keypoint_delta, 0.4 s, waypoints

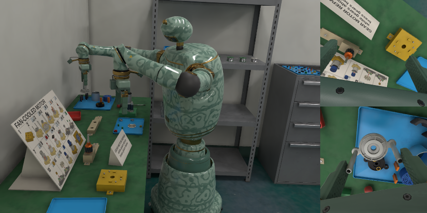R -467 494 1814, 0 100 0, -40 -1 92, 83. L -141 402 1119, 0 100 0, 33 0 -94, 110. Base. Camera 672, 2 33 94, 100 -5 0

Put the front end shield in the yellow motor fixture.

R591487364505500508496500493 L500500500500500500500500500 B500500500
